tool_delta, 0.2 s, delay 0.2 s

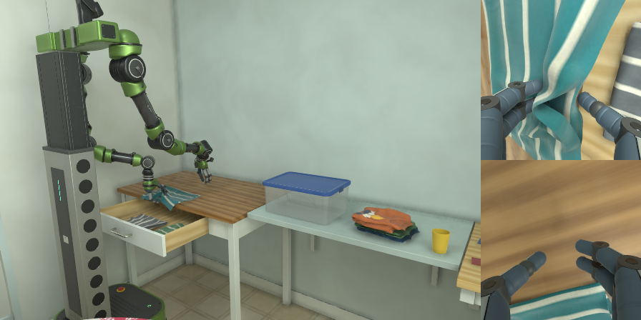R -232 548 2099, 13 98 16, 63 5 -78, 35, tips 0 -27 146, 12 26 147, -12 26 147. L -482 612 1964, 35 82 44, -51 57 -65, 42, tips 0 29 144, 12 -30 146, -12 -30 146. Base. Camera 1400, 0 20 98, 100 2 0

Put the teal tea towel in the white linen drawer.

R500500500500500500501t500500500i500500500m500500500 L501503496508500500470t500478494i500516496m500516496 B500500500
